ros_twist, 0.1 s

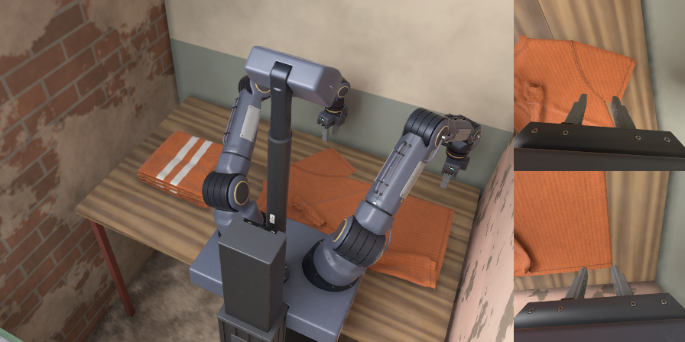R 557 -369 165, 0 -1 -100, 100 0 0, 39. L 588 62 175, 0 1 -100, 93 -38 0, 42. Base. Camera -728 -303 1340, 63 32 -71, 45 -89 0

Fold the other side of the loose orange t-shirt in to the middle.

right_twist: {linear: {x: 0.003, y: -0.050, z: -0.063}, angular: {x: 0.00, y: 0.00, z: 0.00}}
right_gripper: {position: 0.039}
left_twist: {linear: {x: 0.046, y: -0.009, z: -0.071}, angular: {x: 0.00, y: 0.01, z: -0.16}}
left_gripper: {position: 0.042}
cmd_vel: {linear: {x: 0.000, y: 0.000}, angular: {z: 0.00}}
